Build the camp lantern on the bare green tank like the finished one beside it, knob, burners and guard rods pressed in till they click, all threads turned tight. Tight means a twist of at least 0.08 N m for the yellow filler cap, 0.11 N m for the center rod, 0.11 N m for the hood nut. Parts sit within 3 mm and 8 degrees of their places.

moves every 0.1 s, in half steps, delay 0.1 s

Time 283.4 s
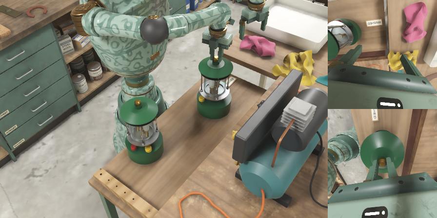C547 R539731536500600500582500442024e482662494 L582728576500600500586500551110e569665646

R501508502501616502500
R501508502501616502500
R501508502501616502500
R500508500501616502500
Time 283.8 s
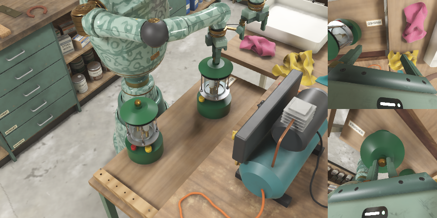C547 R539731536500600500502500400024e482666493 L582728576500600500586500551110e569665646

R500508500501616502500
R500508500501618502500e499526496
R500508500501618502500e499528496
R500508500500616503500e502530499
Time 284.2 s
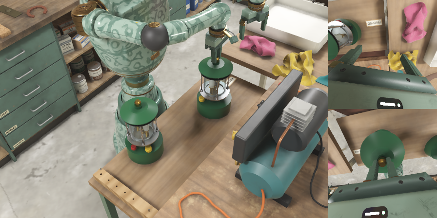C547 R539731536500600500434500425024e482668493 L582728576500600500586500551110e569665647

R500508500500616503500
R500508500500618503500
R500508500501616502500
R499508498501606502500
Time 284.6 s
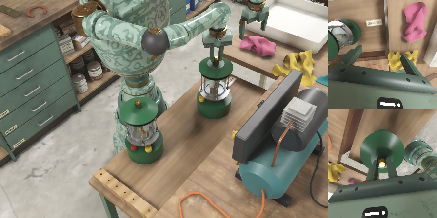C547 R539731536500600500400500499024e482673492 L582728576500600500586500551110e569665646

R499508498500592503500
R499508498500578503500
R499508498500568503500
R499508498501556502500
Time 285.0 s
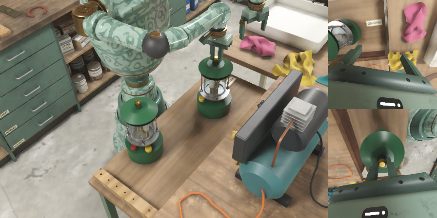C547 R539731536500600500418500558024e482676492 L582728576500600500586500551110e569665647

R499508498500544500500
R499508498500530500500
hold
hold
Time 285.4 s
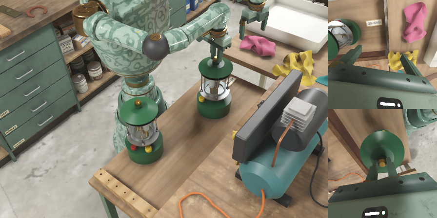C547 R539731536501600500436501577024e482678492 L582728576500600500586500551110e569665646

hold
R499504498
R499500498
R497498500
R497498500501504502510
hold
R500498500500502500500
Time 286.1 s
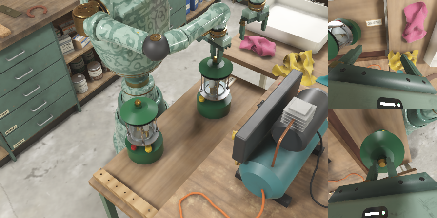C547 R539731536500600500437500578033e482678492 L582728576500600500586500551110e569665646

R500500500
R500496500
R498476501
R496452498500498500500
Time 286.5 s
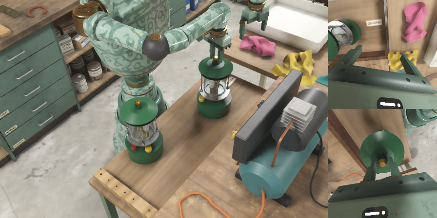C547 R539730536500600500437500578034e482678492 L582728576500600500586500551110e569665646

R484440482500484500500
R470442460500468500500
R455464437500444500500
R444490422500422500500
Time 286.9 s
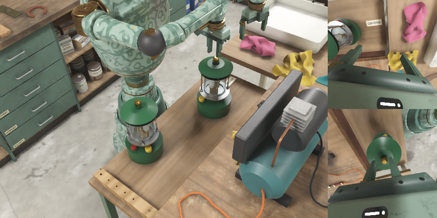C547 R535719531500600500426500567034e479671488 L582728576500600500586500551110e569665646

R436504413500412500500
R433508408500412500500
R432508406500412500500
R432508406500410500500
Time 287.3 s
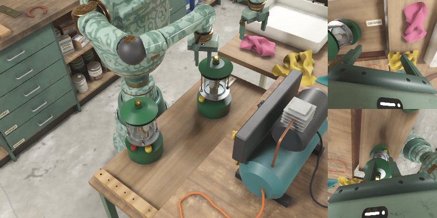C547 R522720512501600500401501511034e464667473 L582728576500600500586500551110e569665646

R432508406498410501500
R432508406498412501500
R432508406500412500500
R432508406500410500500
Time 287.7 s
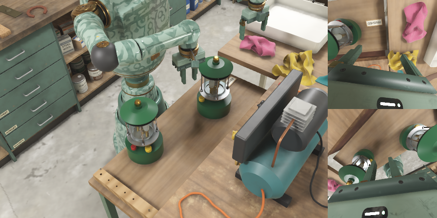C547 R508721492500600500414500449034e445664463 L582728576500600500586500551110e569665647

R434508407499410498500
R434508407499410498500
R433506408498410501500
R432508406498410501500
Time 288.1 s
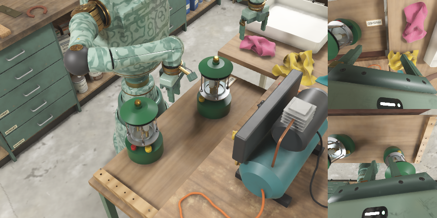C547 R493723473500600500463501407034e425662458 L582728576500600500586500551110e569665646

R432508406500412500500
R433508405499412498500
R433506408497410500500
R433506408497410500500
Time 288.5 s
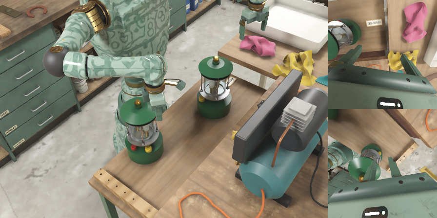C547 R479725453501600500526500404034e409663458 L582728575500600500586500551110e569665647

R434508407498410501500
R434508407498412501500
R439506416500420500500
R448504429499432498500
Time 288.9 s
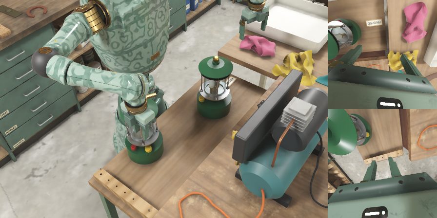C547 R465727433500600500579500438034e399664459 L582728575500600500586500551110e569665647

R464504449497450500500
R479504468498468501500
R489502486498484501500
hold
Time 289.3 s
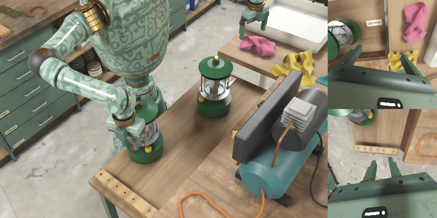C547 R458728424500600500594500466034e396665460 L582728576500600500586500551110e569665646

hold
hold
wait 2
R501498502
hold
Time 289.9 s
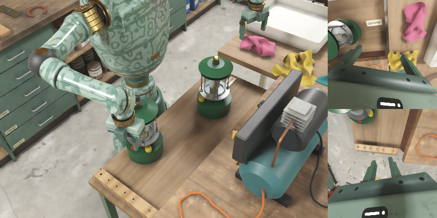C547 R458728424500600500594500467034e396665460 L582728575500600500586500551110e569665646

R501500502
hold
hold
hold
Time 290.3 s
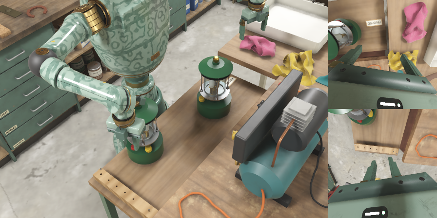C547 R458728424500600500594500467034e396665460 L582728576500600500586500551110e569665646

hold
hold
hold
hold
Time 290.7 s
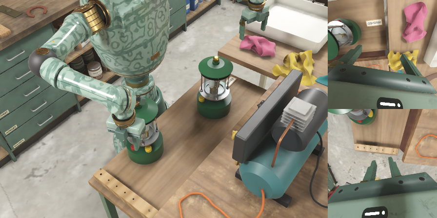C547 R458728424500600500594500467034e396665460 L582728576500600500586500551110e569665646

hold
hold
hold
hold
R500498500
done
